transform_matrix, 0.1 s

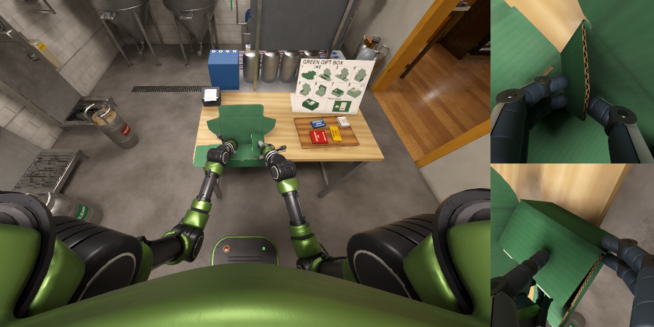R 553 -90 91, 56 12 -82, -73 -41 -55, 62, tips 0 -36 145, 12 42 147, -12 44 147. L 642 87 24, 57 12 -81, 58 -76 29, 0, tips 0 3 144, 12 -13 145, -12 -11 143. Base. Camera 96 -1 782, 50 0 -87, -1 -100 0
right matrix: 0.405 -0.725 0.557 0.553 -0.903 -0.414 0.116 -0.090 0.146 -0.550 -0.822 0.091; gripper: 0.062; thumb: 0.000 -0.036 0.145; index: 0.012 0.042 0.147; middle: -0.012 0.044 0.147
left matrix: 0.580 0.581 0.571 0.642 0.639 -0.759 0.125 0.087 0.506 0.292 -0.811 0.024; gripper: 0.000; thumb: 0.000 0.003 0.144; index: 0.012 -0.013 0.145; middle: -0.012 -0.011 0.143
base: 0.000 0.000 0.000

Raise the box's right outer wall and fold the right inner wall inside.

right matrix: 0.433 -0.810 0.396 0.563 -0.887 -0.462 0.026 -0.087 0.161 -0.363 -0.918 0.083; gripper: 0.044; thumb: 0.000 -0.033 0.145; index: 0.012 0.035 0.147; middle: -0.012 0.036 0.147
left matrix: 0.580 0.581 0.571 0.642 0.643 -0.757 0.118 0.088 0.501 0.298 -0.813 0.017; thumb: 0.000 -0.017 0.131; index: 0.012 -0.004 0.141; middle: -0.012 0.001 0.140
